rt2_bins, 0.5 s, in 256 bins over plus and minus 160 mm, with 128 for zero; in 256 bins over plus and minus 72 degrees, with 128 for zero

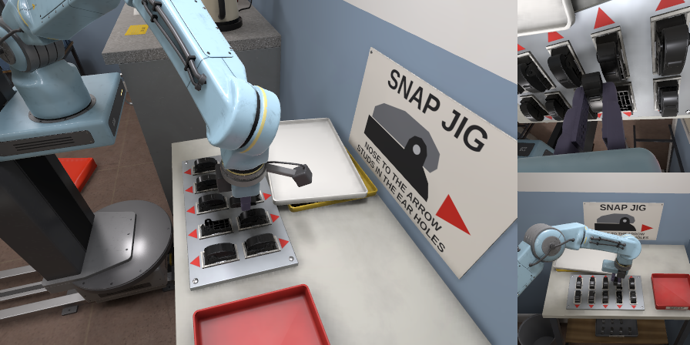R 478 -475 62, 0 15 -99, -7 -99 -15, 16. Camera 431 -810 442, 16 72 -68, 97 -23 -2

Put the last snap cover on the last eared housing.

0 89 117 120 134 127 135 255
